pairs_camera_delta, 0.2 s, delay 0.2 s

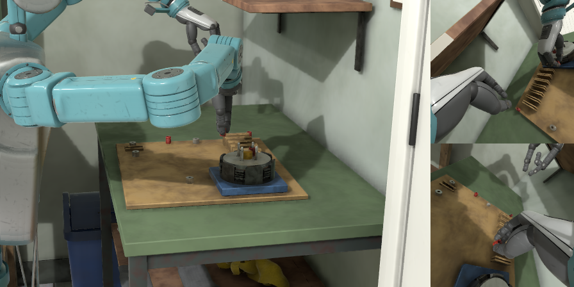R 17 -37 1662, 0 95 30, 13 -29 95, 6, tips 15 35 124, 24 56 126, 6 56 126. L -20 -218 1831, 16 96 24, -95 8 31, 1, tips 16 -35 124, 16 -59 125, 7 -43 74. Base. Camera 561, 1 -96 -29

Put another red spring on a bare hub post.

R: position x=+30 y=+3 z=-84 rotation rx=-0.6 ry=+8.7 rz=+3.2 grip=-6 thumb thumb_x=+0 thumb_y=+6 thumb_z=-2 index index_x=-1 index_y=-3 index_z=-1 middle middle_x=+0 middle_y=-2 middle_z=-1 | L: position x=+0 y=+0 z=+0 grip=+1 thumb thumb_x=+0 thumb_y=+1 thumb_z=+0 index index_x=+0 index_y=+0 index_z=+0 middle middle_x=+0 middle_y=+0 middle_z=+0 | base forward=+0 left=+0 turn_left=+0.0
